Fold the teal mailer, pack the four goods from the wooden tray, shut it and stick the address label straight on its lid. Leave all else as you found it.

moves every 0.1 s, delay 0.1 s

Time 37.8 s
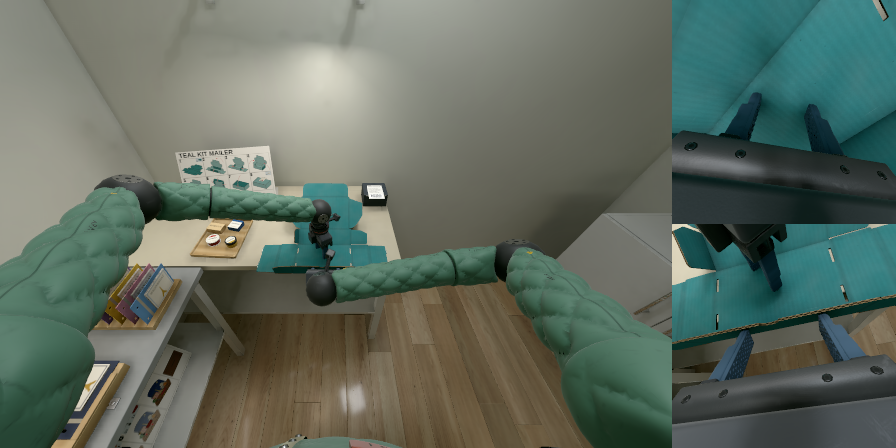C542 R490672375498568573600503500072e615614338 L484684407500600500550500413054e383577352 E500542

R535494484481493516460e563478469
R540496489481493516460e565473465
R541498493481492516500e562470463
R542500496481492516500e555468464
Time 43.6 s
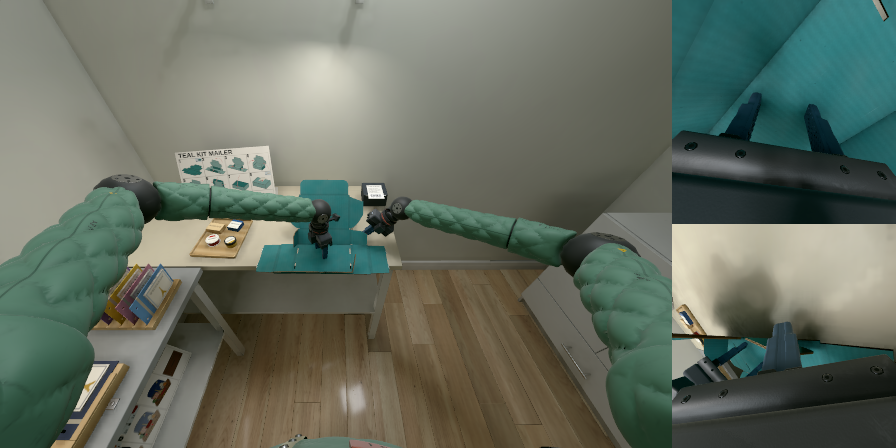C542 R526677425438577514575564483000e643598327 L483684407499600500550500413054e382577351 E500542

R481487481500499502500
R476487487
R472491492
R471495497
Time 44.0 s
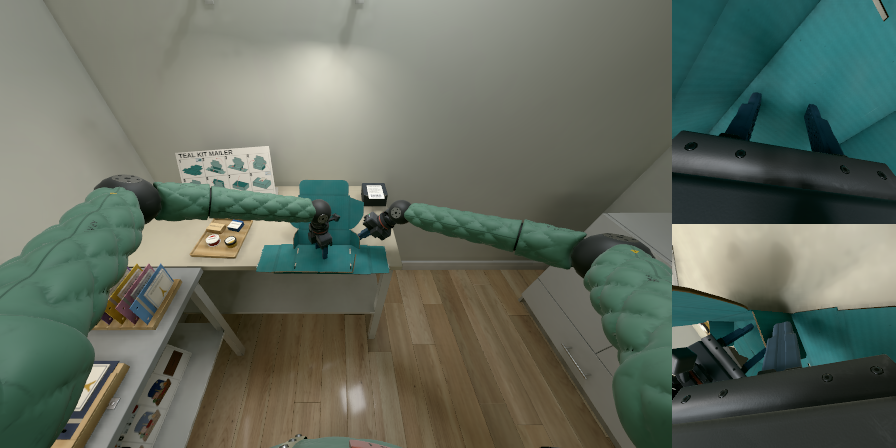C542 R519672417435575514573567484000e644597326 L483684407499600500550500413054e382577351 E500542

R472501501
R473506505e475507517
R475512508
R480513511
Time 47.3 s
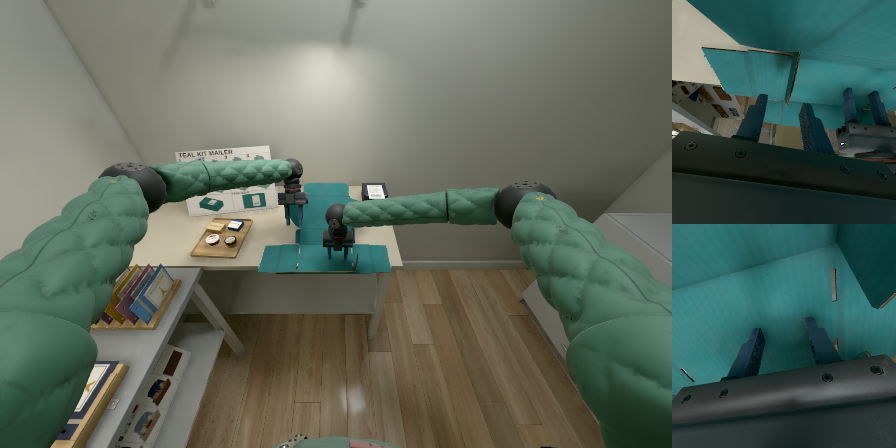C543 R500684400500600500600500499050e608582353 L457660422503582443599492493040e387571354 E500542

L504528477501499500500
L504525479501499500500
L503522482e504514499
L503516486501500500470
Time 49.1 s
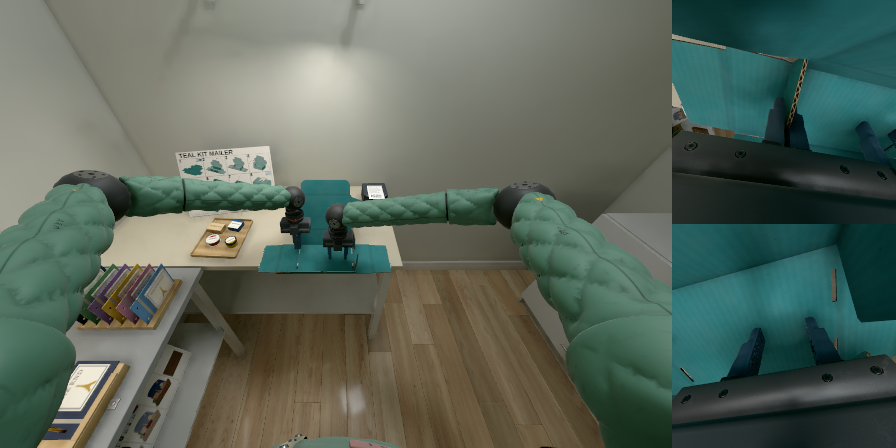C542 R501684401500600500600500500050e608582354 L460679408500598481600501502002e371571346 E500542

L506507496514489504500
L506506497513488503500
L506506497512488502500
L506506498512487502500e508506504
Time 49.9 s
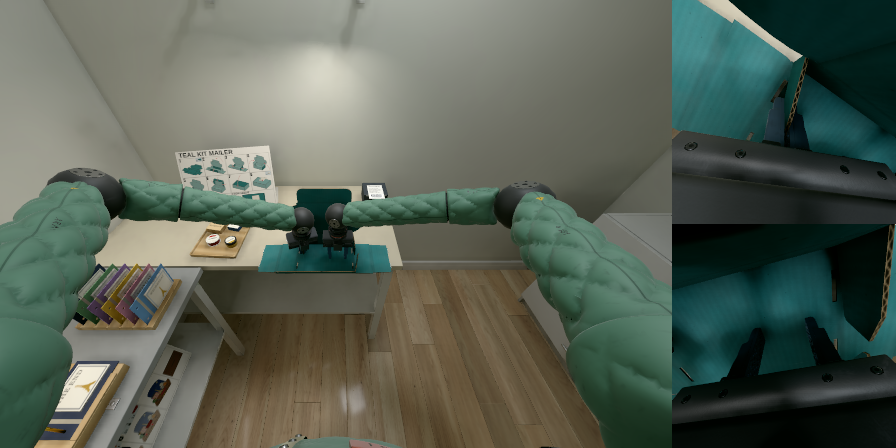C542 R501684401500600500600500500050e608582353 L464683407490597523593501537002e370570345 E500542

R501490498500501500460 L501508498
R502474498500500500462 L501510498
R510456498e511478500 L501511498
R519447494501500500500e522472496
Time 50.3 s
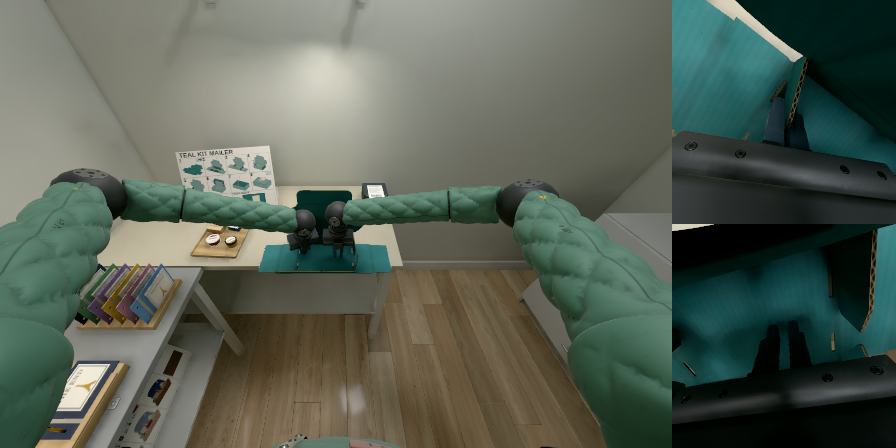C542 R501680400500600500600500499009e610580353 L465684407489596524592501539002e370570346 E500542

R531453487507500500500e535474488
R540466481515500500500e547479479
R548484475519500500500e552488472
R552500470521500500500e553500466
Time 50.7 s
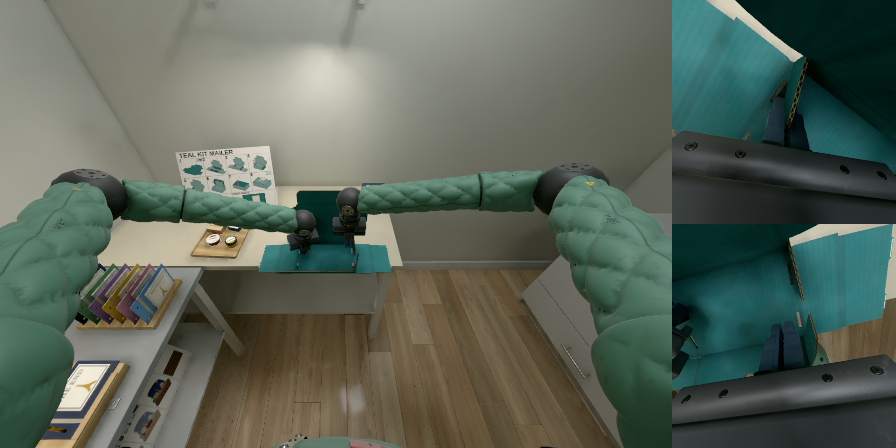C542 R513661396500599511600500500003e626568348 L465684408489596524592501539002e370570346 E500542

R552510468521500500500e551509462
R551514467522499500500e548514459
R545523469522499500500e539522461
R536531472521500500500
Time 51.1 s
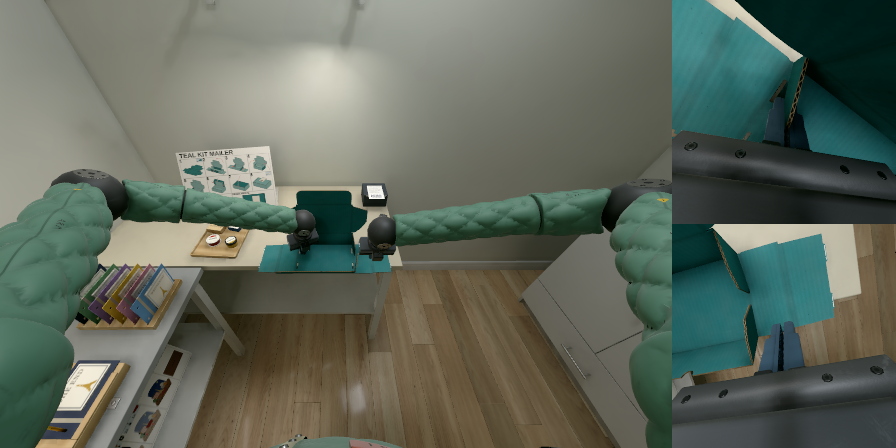C542 R534664383500591542600500500003e648569332 L464684408489596524592501539002e370571347 E500542

R524534479521500500500
R512530486520500499500
R504517493514500499500
R500505497
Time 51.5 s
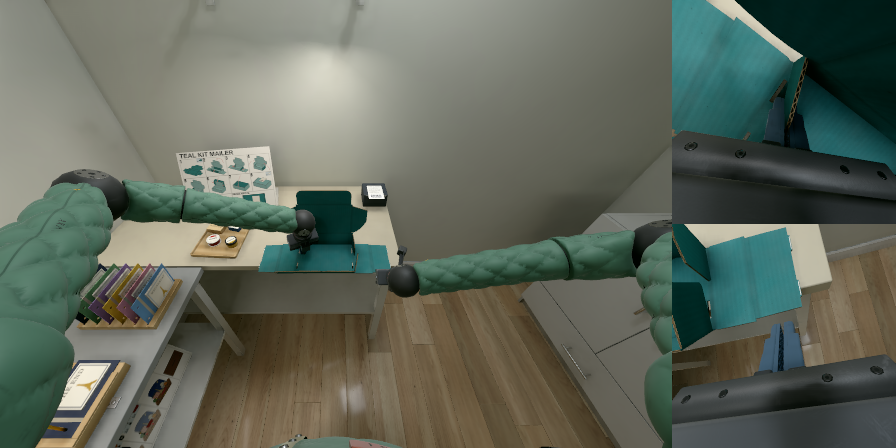C542 R545677374500574567600500500003e657584319 L464684408489596524592501539002e370571347 E500542

R499499500
hold
hold
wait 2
R500499500
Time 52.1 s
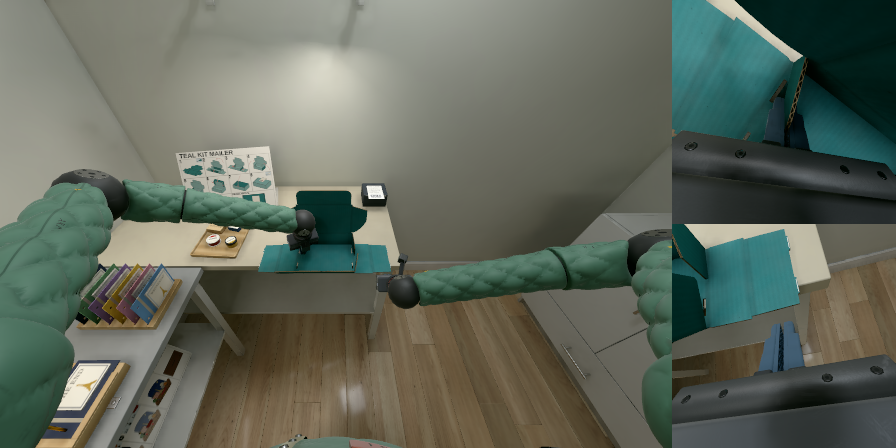C542 R545679374500571571600499500003e658586318 L464684408489596524592501539002e370571347 E500542

hold
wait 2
R501513504e496504504 L501510497
R501527509e491510507 L500510497
R501531515e490513507 L499510497
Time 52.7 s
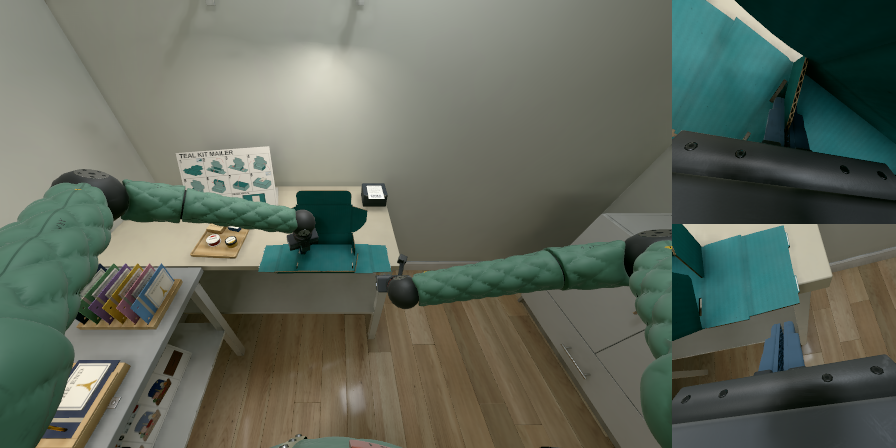C542 R546683375500571571600499500003e657587319 L464684408489596524592501539002e370571347 E500542

R501525519e489510508 L499509497
R500514524e490503510
R500503527501499500500e492499509 L499509497
R505488518506499500500e501497500
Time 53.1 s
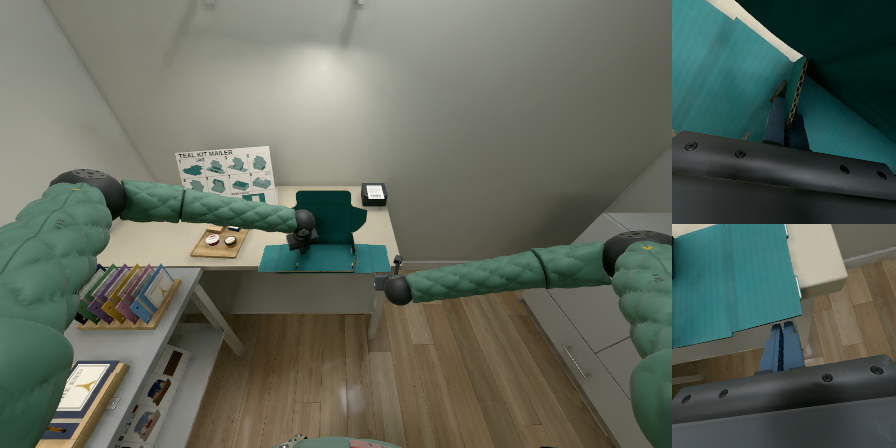C542 R546692384500571571600499500003e653590321 L464684408489596524592501539002e369570346 E500542

R509477506512500501500e508500491
R508473501516501502500e510505487
R504475500518501504500e508508488
R500475501518502506500e505510490
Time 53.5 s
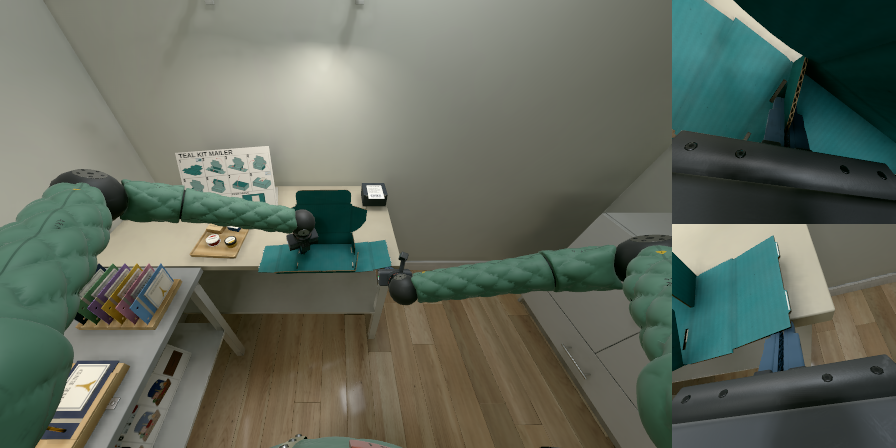C542 R549683388499557582600501500003e656590318 L464684408489596524592501540002e369571346 E500542

R496475500518502509507e503512491
R492476500517502511500
R491478499515503513508
R490479499513503515500
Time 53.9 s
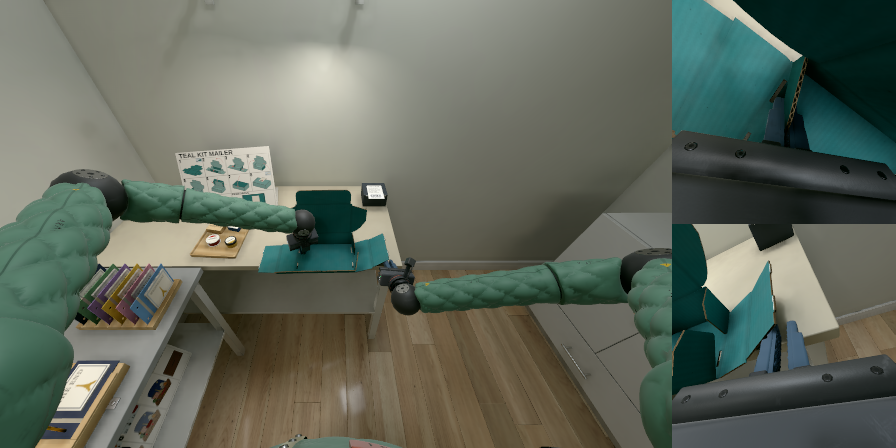C542 R547674388496535594599515499016e658595313 L464684408489596524592501540002e369571346 E500542

R489480499512503517515e495515497
R486482499508503518500e494513500
R482483499505503519515e492513502
R481486499502503520500e491513503
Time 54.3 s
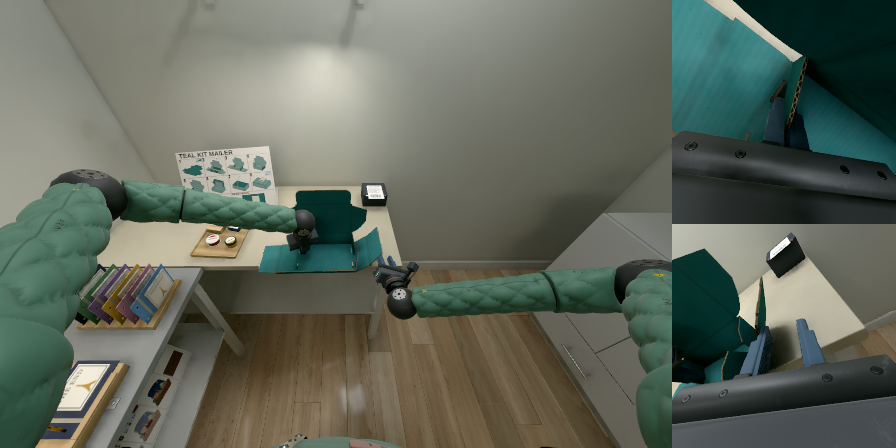C542 R542666388494521598592540497041e657601311 L464684408489596524592501540002e369571346 E500542

R479488499501503520515e489514504
R478492499501503520500e488517504
R476495499501503519508e484519506
R474499499501502515500e480520508
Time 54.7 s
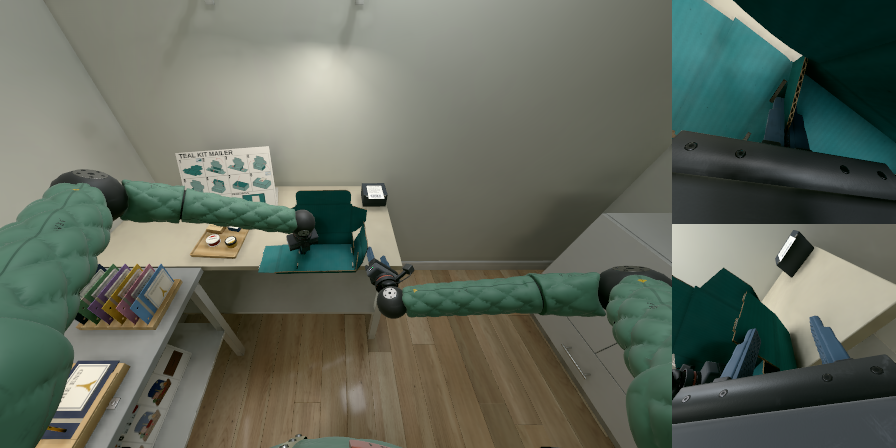C542 R534662388493517598575566494069e653607312 L464684408489596524592501540002e369571346 E500542

R471500500501502512508e477520511
R470503501502502511500e474523511
R472506501502503511505
R475510504502503513500e475532499
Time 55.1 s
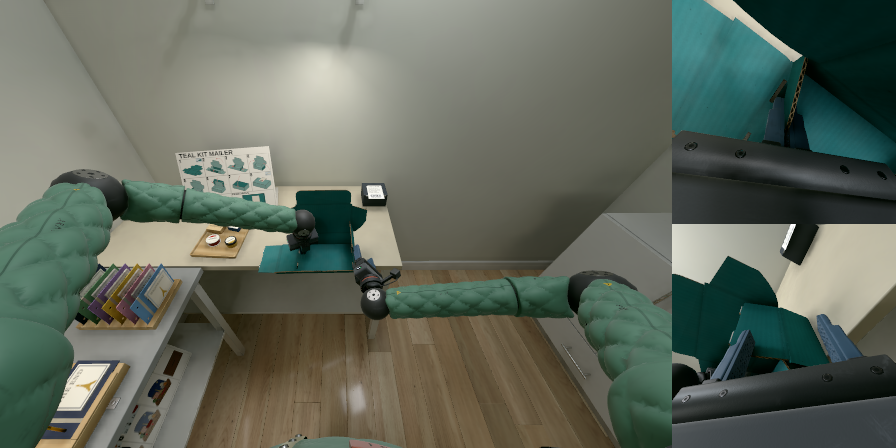C542 R522663389493514599561579493082e645615315 L464684408489596524592501540002e369571346 E500542

R478511508502503513500e477538491
R487509516e484534486
R494504524e489525487
R500501529500499498500e493510497
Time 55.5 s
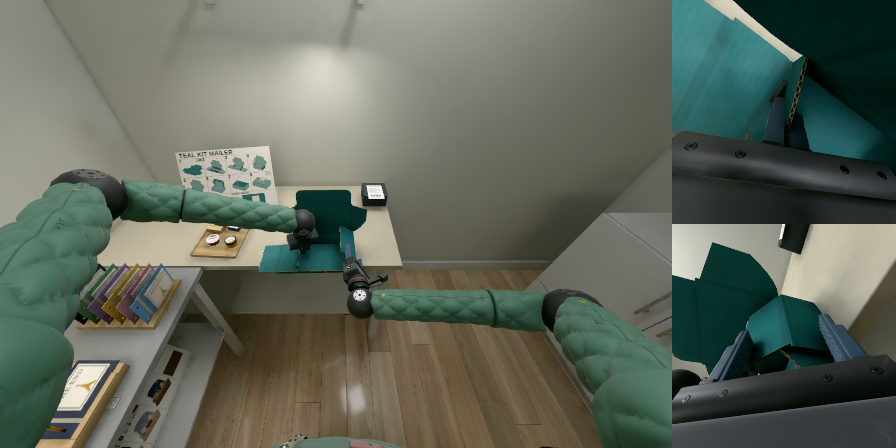C542 R515667394495511599549587493082e636630312 L464684408489596524592501540002e370571347 E500542

R500501528499499496496e494499507
R498502519496497492500e496491512
R496503509494495487493e500486513
R496504503492493484500e501482515
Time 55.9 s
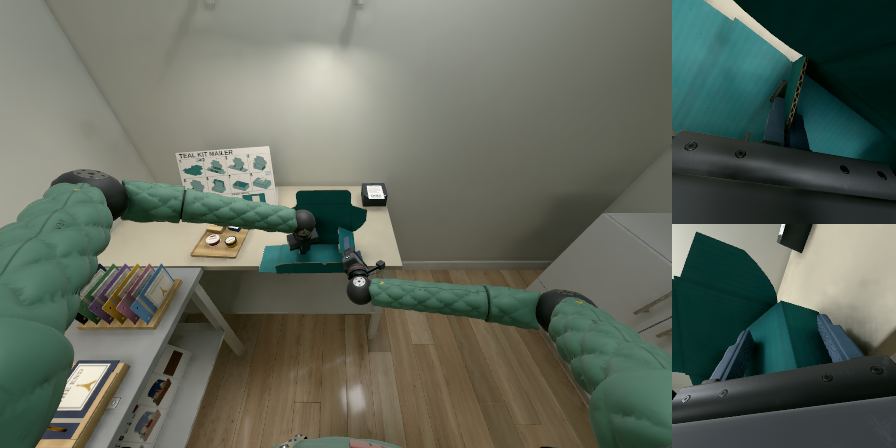C542 R514668404493514599556582492074e635631313 L464684408489596524592501540002e370571347 E500542

R496506501491493483494e501481516
R497506500490493483500e501479516
R498507499488493483494e501479516
R498506499487493484500e500478517
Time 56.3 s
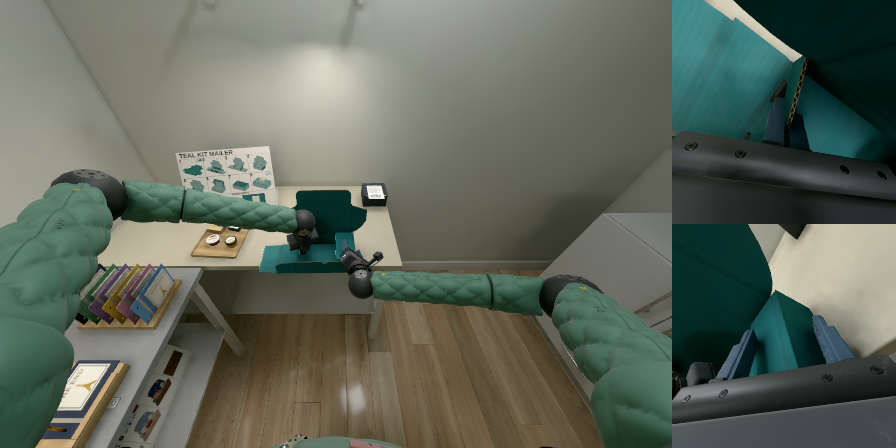C542 R513671404489529595575565489062e636623318 L464684408489596524592501540002e370571347 E500542

R499506499487493484492e498477518
R500507498487493483500e497476519
R500507498488493484490e495477519
R501508497488493484492
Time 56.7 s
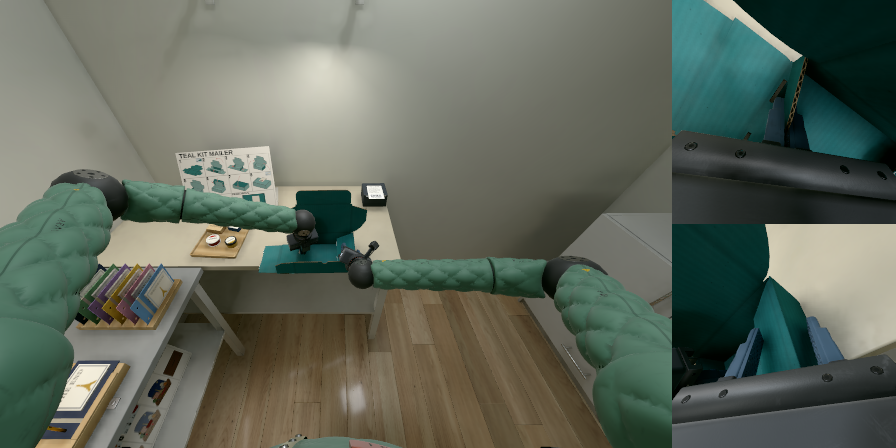C542 R513674403489548587589544487047e636614324 L464684408489596524592501540002e370571346 E500542

R500508497489492483490
R502508496490493483500
R504507497491493482472e490479518
R506502498493492482500e490477518
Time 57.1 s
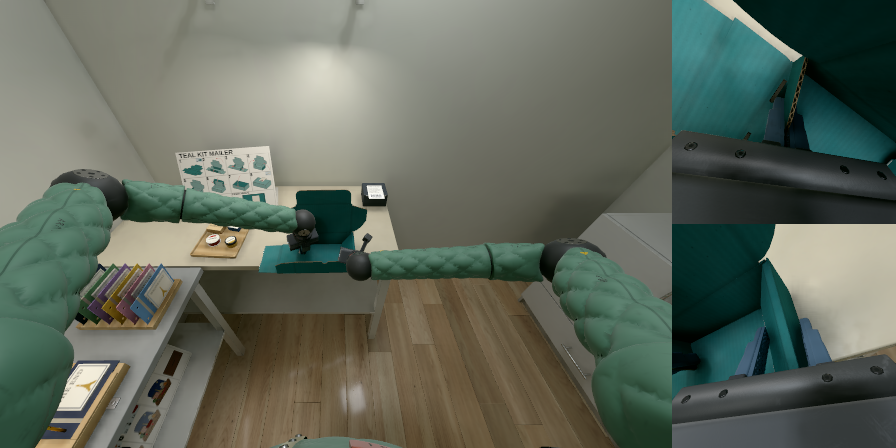C542 R514677402494562578598519492030e634606331 L464684408489596524592501540002e370571346 E500542

R504498498495492483490e491479516
R506497498495495489490
R506497499495498495490
R506497499496500498490
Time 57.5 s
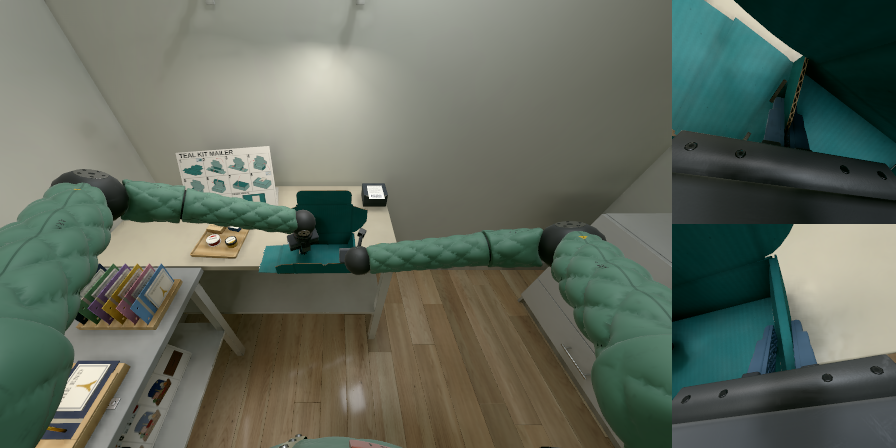C542 R515677402498568573600501501018e632597336 L465684408489596524592501539002e370571346 E500542

R504496499
R503496499498501498500
R502495500
R502494500499501499497
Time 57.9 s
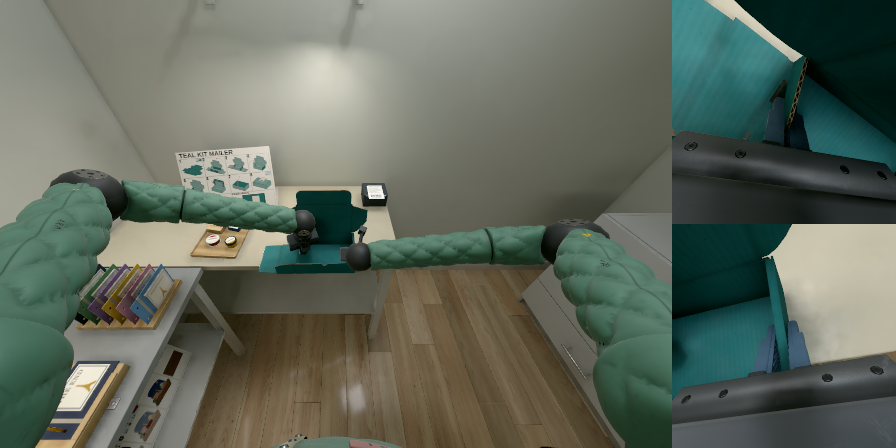C542 R516676402499571570600501501011e633596336 L464684407489596524592500539002e370571346 E500542

R502494500499501499500
hold
hold
hold
R502501500496500500500
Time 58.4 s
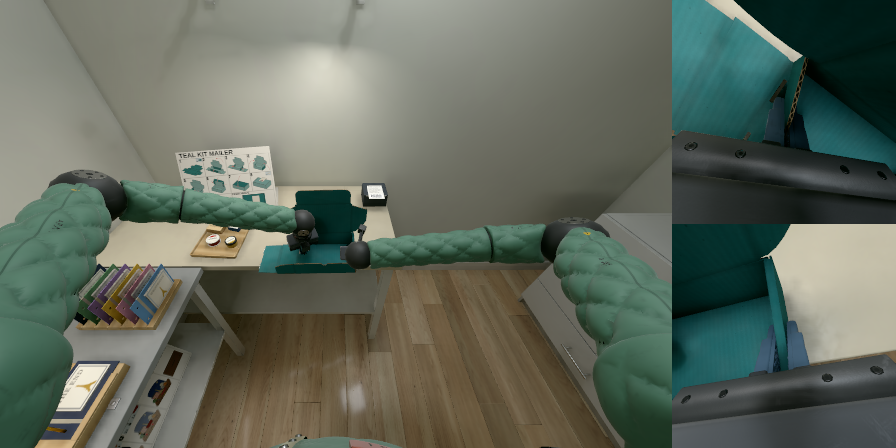C542 R516675402500572569600500501009e633595336 L464684407490597524592500539002e369571346 E500542

R502506500492500500500
R502509501490501500500
R501512501491501500500e492499506
R501513502494501500500
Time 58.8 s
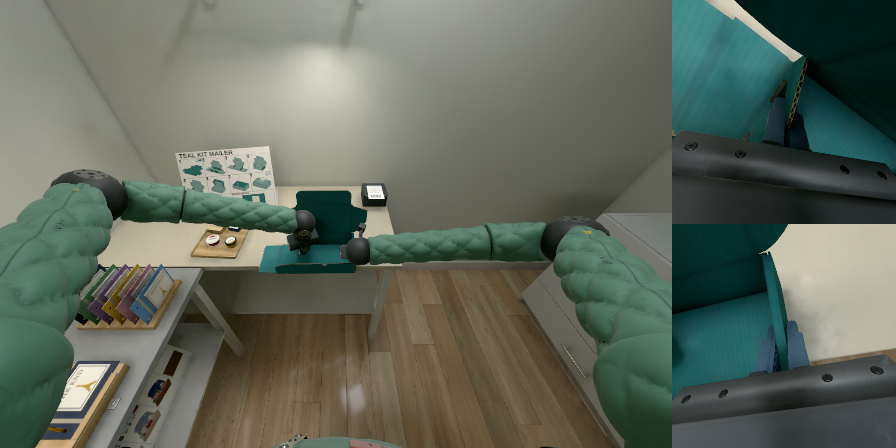C542 R516677402499578563600500501010e632594337 L464684408489596524592501540002e370571346 E500542

R501512503
R501512503
R501510502
R501510501
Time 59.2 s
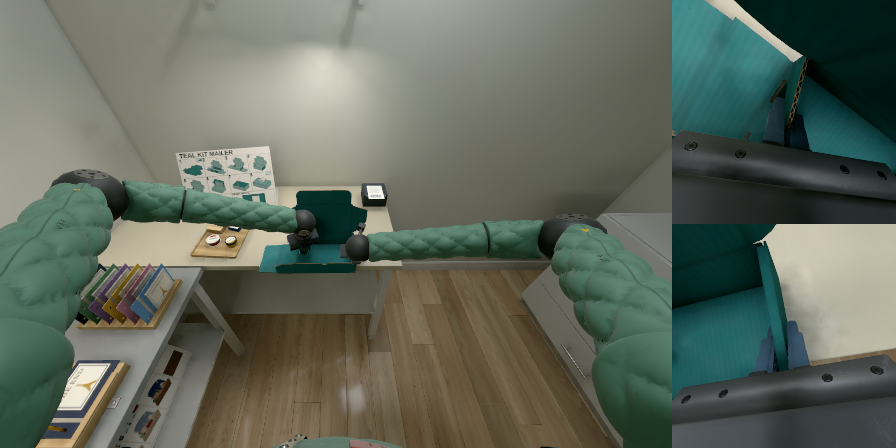C542 R516680403499581559600500501009e631594339 L464684408489596524592501540002e370571347 E500542

R501510501
R501511501
R501513501
hold
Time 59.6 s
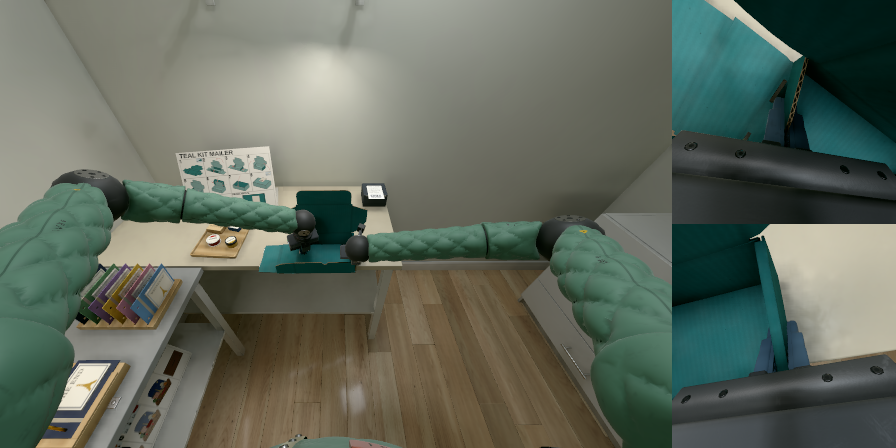C542 R516681403499581558600500501010e631595339 L464684408489596524592501539002e370571347 E500542

hold
R501511502
hold
hold
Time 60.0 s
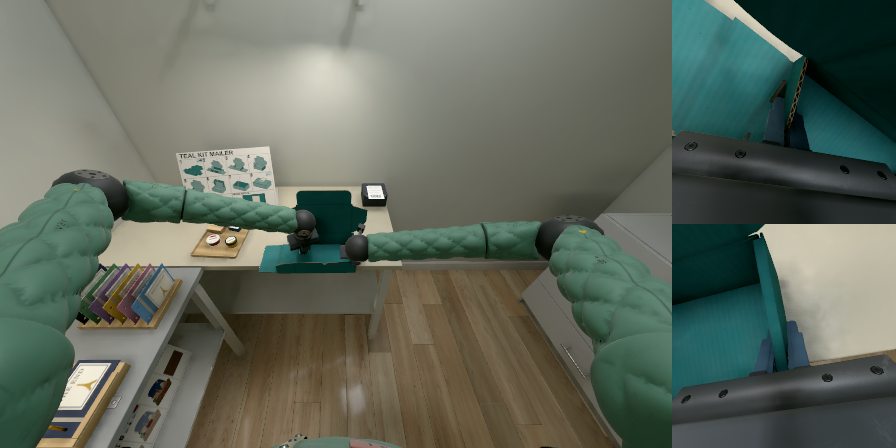C542 R516682403499582557600500501010e630595339 L464684409489596524592501539002e370571347 E500542

R501508502 L497507498
R501505502 L497505498
R501503502 L497502497
R501500502502501500495e497500502 L497500497499500501522
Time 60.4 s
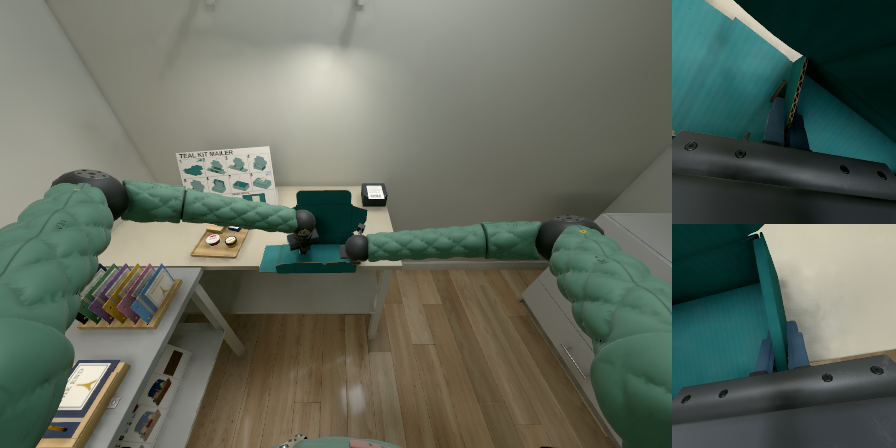C542 R516682403499582557600500501009e631595339 L464684408489596524592501539002e370571347 E500542

R501500502502501500495
R501500502502501500495 L498500498
hold
R500500500 L501498498501500500500
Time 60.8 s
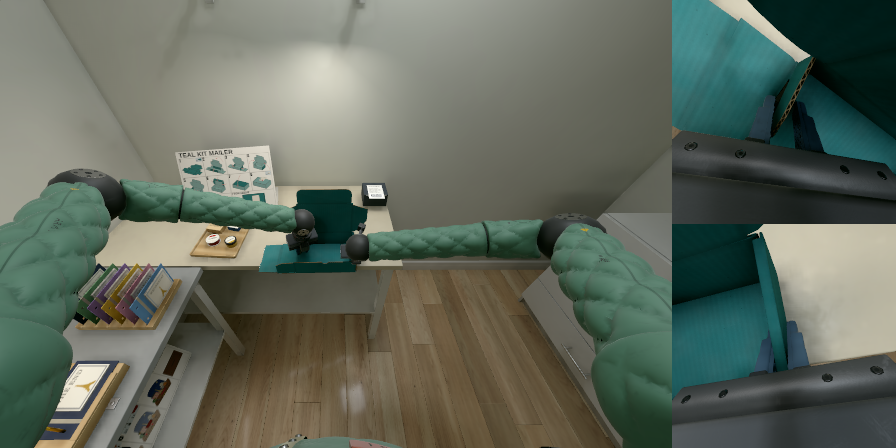C542 R517681402499582557600500501009e631593338 L464683407488597523592501539024e369570346 E500542

L501486495504502501500
L499472491508505502500e494486498
L496460489513509503500e487480494
L491455489518511504476e480480489
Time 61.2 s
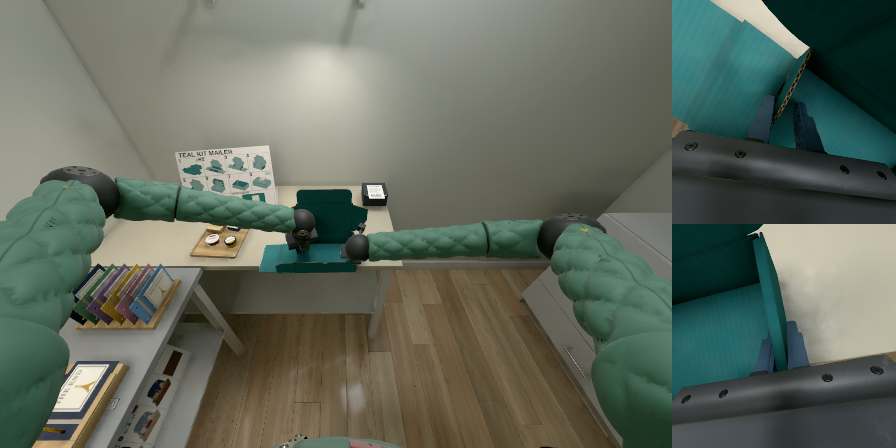C543 R516682402500582557600500501009e631594337 L464678405488595529593500536024e367567344 E500542

L485456492520513504500e474481484
L478460498521514504500e471483480
L473471512521513504500
L474484526520512504500
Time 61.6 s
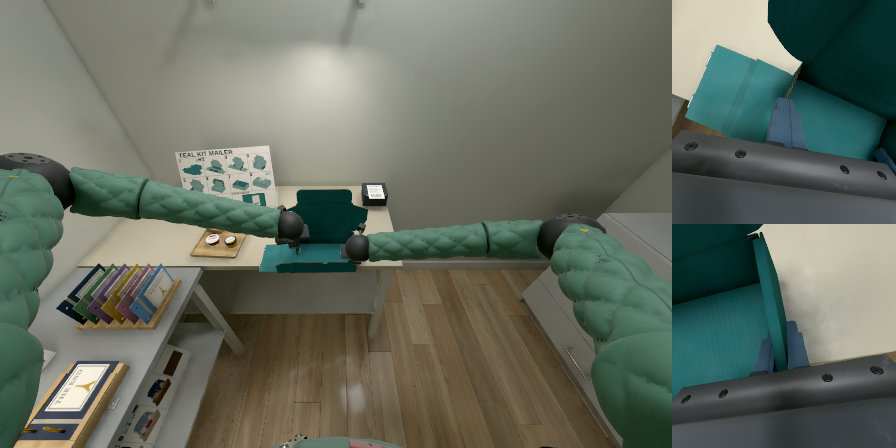C542 R517681402500582558600500501009e631594338 L457660402491582557598498518000e355557337 E500542

L482494535517511503500e491506492
R501500500501500500500 L494497537512508502500e504505503
L501498532507504502500
L502499522
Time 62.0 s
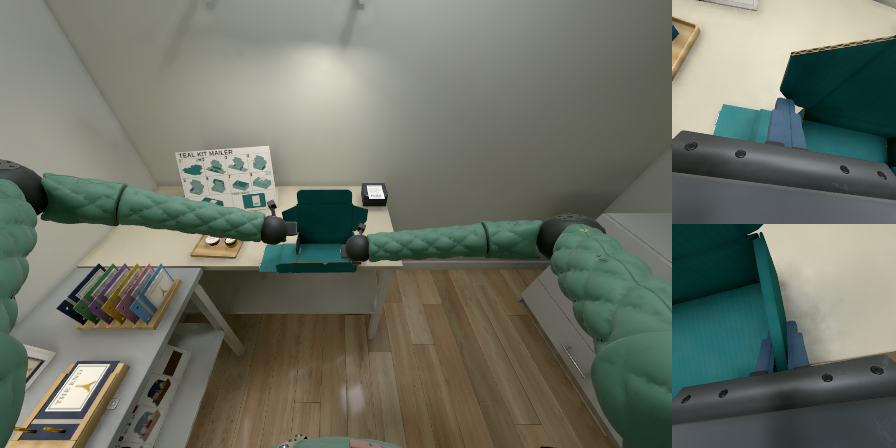C542 R517682402500582558600500501009e632594338 L451656416498566575600500503000e350558332 E500542

R500500499 L500499501
L499498479499500499500e495501496
L498499463494503494500e486499487
L498499457488505489500e477494479
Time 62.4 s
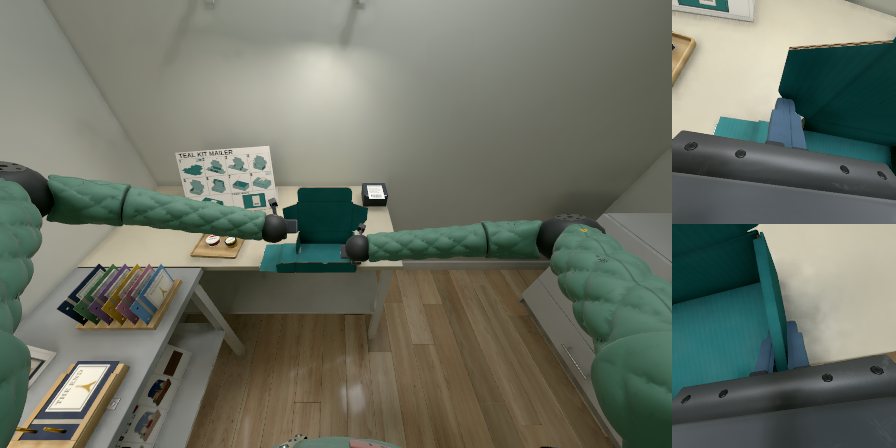C543 R517682402500582558600500501009e631594337 L450656417499565576600500501000e349559332 E500542

L498501455483507485500e474489475
L498501454480508484500
L498502454479508483500
Re496503501 L499504455479507483500e480492476
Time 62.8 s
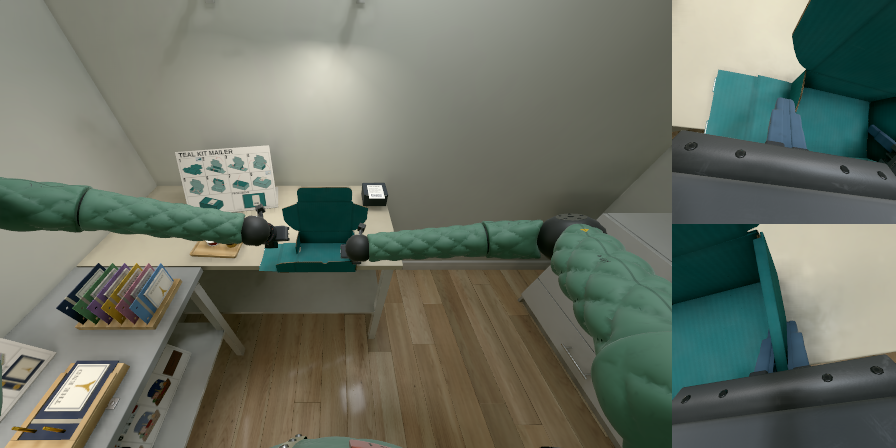C542 R517681402500582558600500501009e631594338 L449656399519578560598481494000e337554320 E500542

L500506456480508483500e481500477
L500507458481508484500e484506479
L500512463482507485500e488513483
L501516469483506485500e492521487
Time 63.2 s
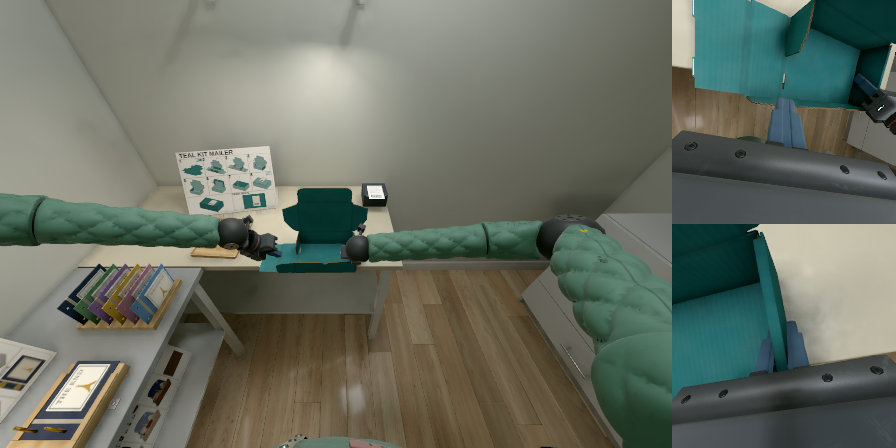C542 R517682403500582558600500501009e631594338 L448659381543584533590457493000e327554308 E500542

L502521476484506486500e496528492
L502528487485506487500
L503533496486506488500
L503529505492503492500
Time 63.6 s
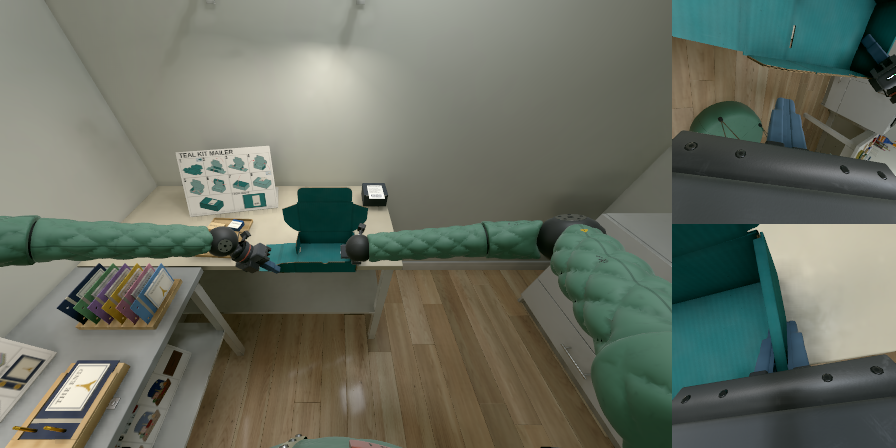C542 R517681403500582558600500501009e632594338 L449668371561578509579439498000e325563303 E500542

L502522512
L500510521500500500500
L500501527
L503497529
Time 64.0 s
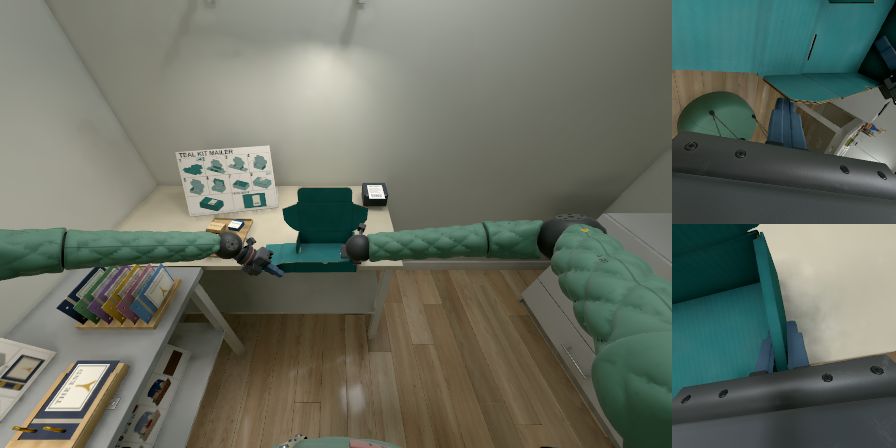C542 R517681402500582558600500501009e632594338 L449678377567574501574433501000e328573306 E500542

L509497528
L516497526
L522497521
L527497514
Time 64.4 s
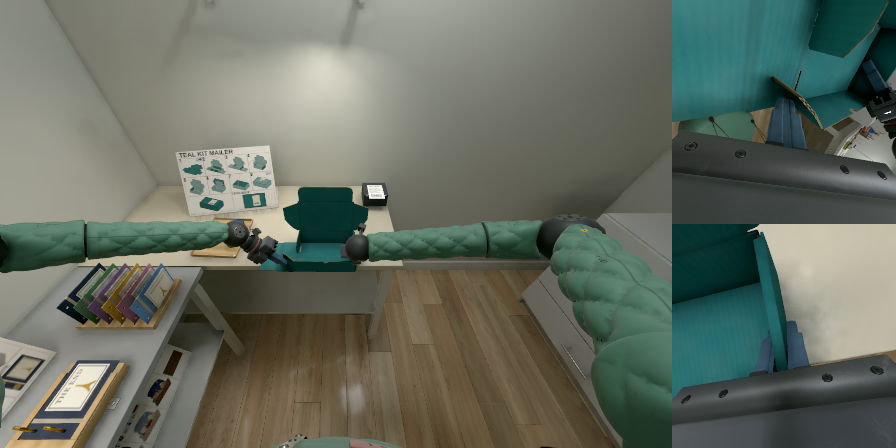C542 R517681403501582558600500499009e632594338 L452678389567574501574433501000e334576313 E500542

L530497507e522504524
L532498498e521503522
L531499491e517500518
L526501481
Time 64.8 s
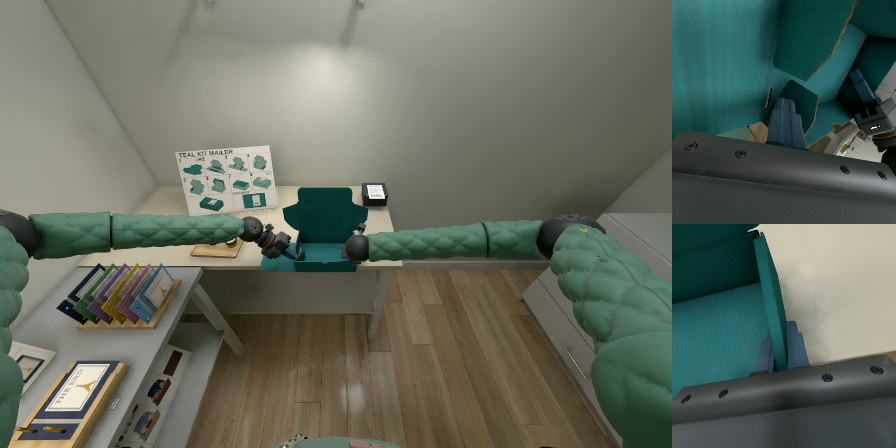C542 R517682402500582558600500500009e631594338 L464678392567575501575433501000e341576321 E500542

L520500479
L512499485
L504497496500500500510
L498492507500500500506
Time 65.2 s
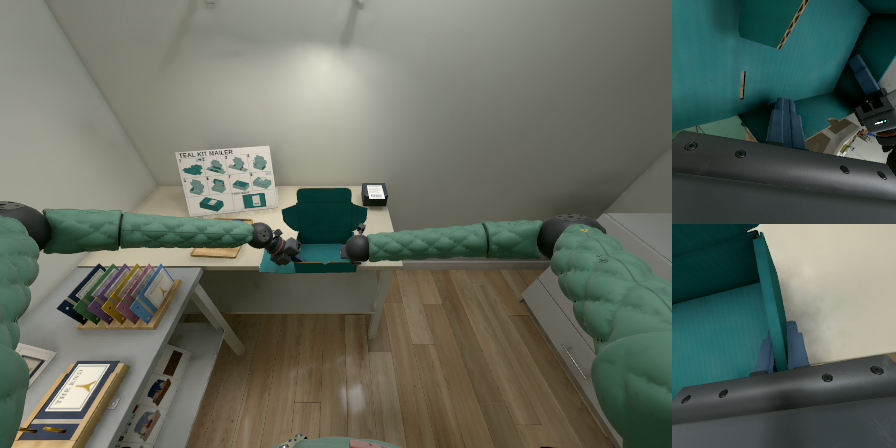C542 R517682402499582558600500502009e631594338 L472678386567575501575433501000e343574324 E500542

L493485515
L487474513
L481466506501500501500e489484492
L476465497505499505500
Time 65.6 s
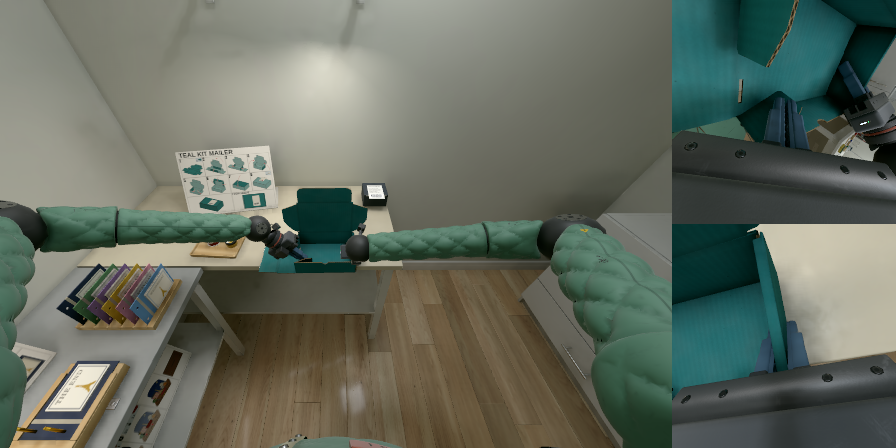C542 R517682402499582557600500501009e631594338 L469672390567574501574433501002e341573322 E500542

L473469492509497509500
L471483488511495511500
L470495486513495513500
L470503484513495514500
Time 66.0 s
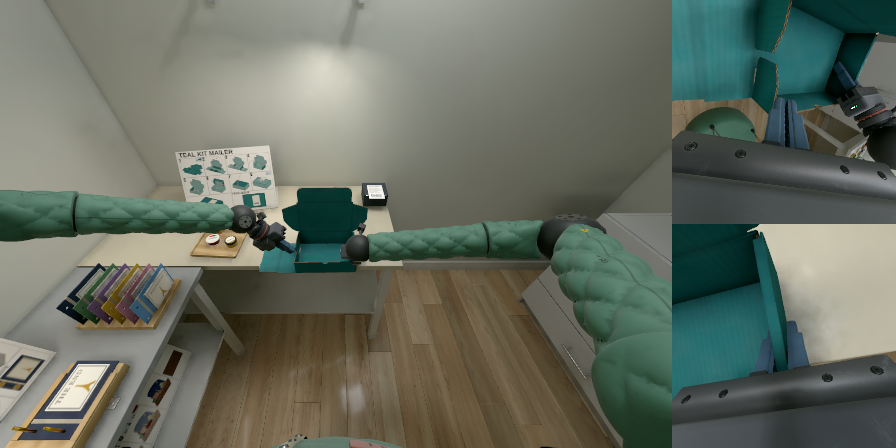C542 R517681402500582558600500501009e632594338 L457661388558580513581442497002e334558316 E500542

Re496503501 L472504484513495513500e485506480
L473506484513495513500e482524474
L471511483515494514500e483535471
L471516482516494515500
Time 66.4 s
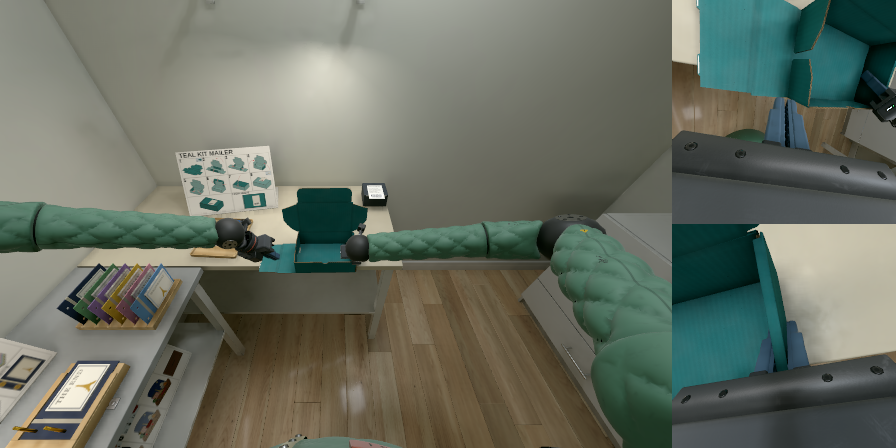C542 R517682402500582558600500501009e631594338 L446663383543585530590457494002e326558305 E500542

L475521482517494516500
L481526484518493517500
L489526488518493517500
L494523490518493517500
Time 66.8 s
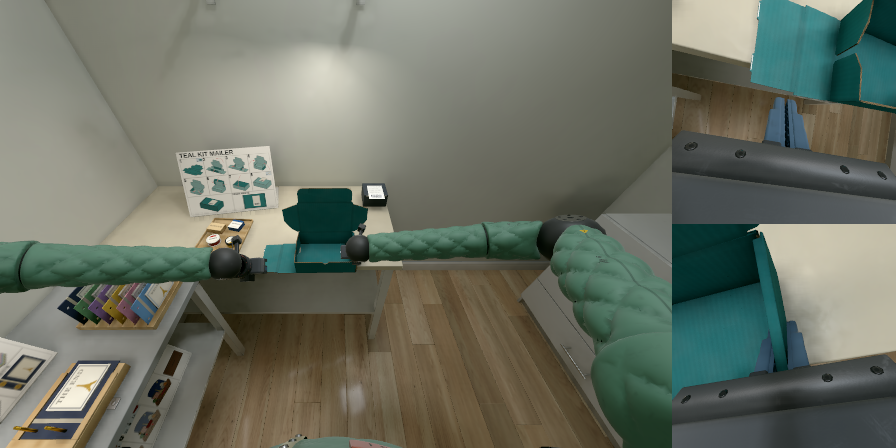C542 R517682403500582558600500501009e632594338 L434672375517581556598482496002e322572297 E500542

L498515493514495513500e515526515
L500506496507498506500
hold
hold
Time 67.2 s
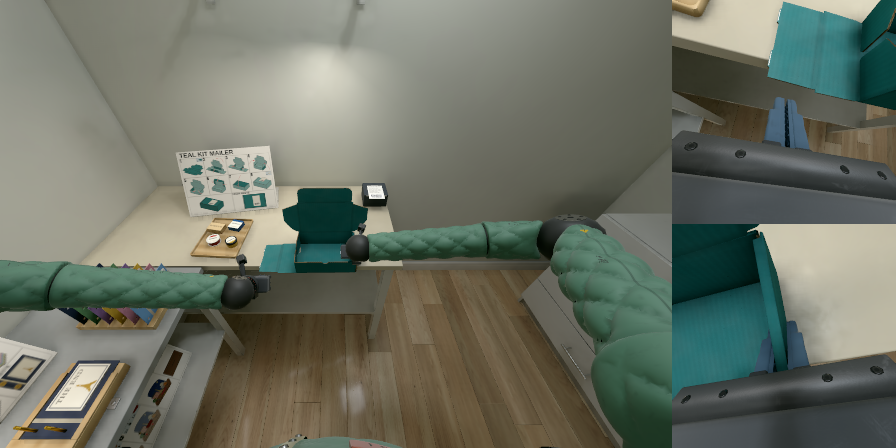C542 R517682403500582557600500501009e632594338 L431679372499571571600500501002e325582299 E500542

hold
hold
hold
L502498500
hold
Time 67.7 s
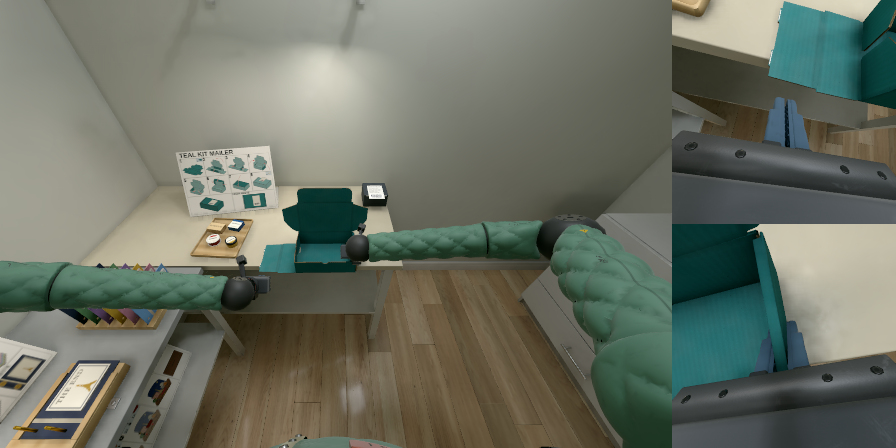C542 R517682403500582558600500501009e632594338 L431679372499571571600500501002e326582299 E500542

hold
L501501500
L501513503
L501526508
